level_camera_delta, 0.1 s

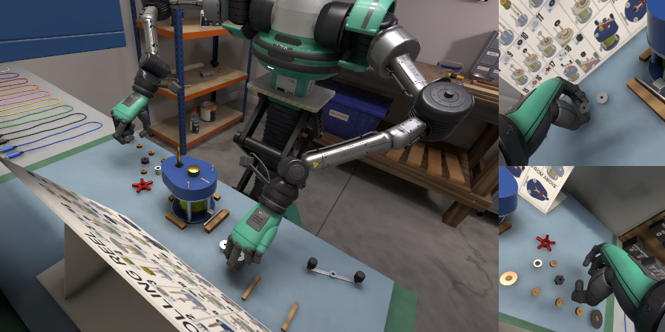R -285 432 634, -1 100 0, -57 -1 -82, 19, tips 17 24 106, 17 71 107, 7 43 74, -10 40 66, -21 39 59. L 43 492 320, -2 100 -2, 63 2 77, 16, tips 14 -31 124, 24 -63 126, 6 -62 124, -10 -43 56, -22 -42 51. Base. Camera 525, 8 60 79, 99 -12 0

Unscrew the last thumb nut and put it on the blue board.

R500500500500500500499t500501501i500500500m500500500r500500500l500500500 L500503500500500500485t501492498i499506498m500502499r500500500l500500500 B500500500
